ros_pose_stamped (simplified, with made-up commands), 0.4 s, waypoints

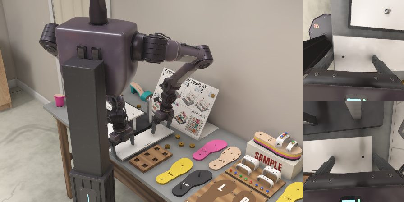R 406 -174 37, -6 17 -98, 86 -49 -14, 110. L 177 -37 32, 12 -7 -99, 85 -50 14, 110. Base. Camera -1193 -585 1106, 84 25 -48, 28 -96 1
right_pose: {position: {x: 0.4064, y: -0.1737, z: 0.0368}, orientation: {x: -0.863, y: -0.496, z: -0.018, w: 0.089}}
right_gripper: {position: 0.1100}
left_pose: {position: {x: 0.1774, y: -0.0374, z: 0.0324}, orientation: {x: 0.865, y: 0.496, z: 0.034, w: 0.061}}
left_gripper: {position: 0.1100}
base: {forward: 0.0000, left: 0.0000, turn_left: 0.000}

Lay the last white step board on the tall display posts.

right_pose: {position: {x: 0.4020, y: -0.1712, z: 0.0659}, orientation: {x: -0.863, y: -0.497, z: -0.018, w: 0.089}}
left_pose: {position: {x: 0.1820, y: -0.0395, z: 0.0613}, orientation: {x: 0.865, y: 0.496, z: 0.034, w: 0.061}}
base: {forward: 0.0001, left: 0.0002, turn_left: 0.000}
